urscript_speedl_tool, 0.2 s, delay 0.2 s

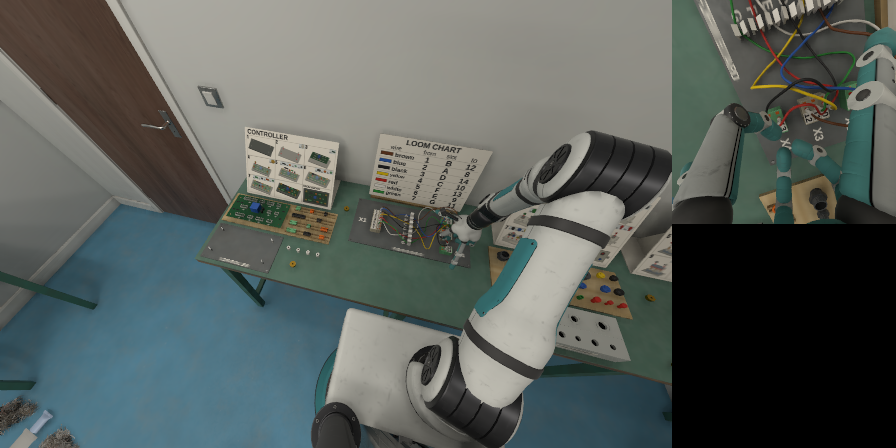R 448 818 471, -7 99 15, 100 7 6, 18, tips 0 -17 133, 112 -36 130, 10 14 132, -10 14 133, -112 -37 129. Base. Camera 1760, 0 83 55, 100 0 0

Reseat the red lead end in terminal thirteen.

speedl(in_tool([0.056, -0.045, -0.094, -0.08, -0.25, -0.32]), a=5)
rq_move(226)
set_thumb([0.000, 0.000, 0.000])
set_index([0.000, 0.000, 0.000])
set_middle([0.000, 0.000, 0.000])
set_ring([0.000, 0.000, 0.000])
set_little([0.000, 0.000, 0.000])
set_base([0.000, 0.000, 0.00])
